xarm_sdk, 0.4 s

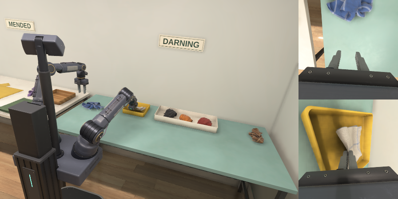R 781 -222 56, 70 0 -71, 71 0 70, 4. L 559 201 221, 0 0 -100, 0 -100 0, 40. Base. Camera -784 -754 861, 89 23 -40, 28 -96 8
right.set_servo_cartesian([781.2, -222.2, 56.4, 135.6, 0.2, 90.0])
right.set_gripper_position(28)
left.set_servo_cartesian([558.5, 201.1, 221.4, -179.9, 0.1, 0.3])
left.set_gripper_position(308)
base.move(0.0, 0.0, 0.0)

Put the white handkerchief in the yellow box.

right.set_servo_cartesian([773.5, -221.9, 31.4, 137.9, 0.2, 89.9])
right.set_gripper_position(39)
left.set_servo_cartesian([558.6, 200.9, 221.5, -179.9, 0.1, 0.3])
base.move(0.0, 0.2, 0.0)
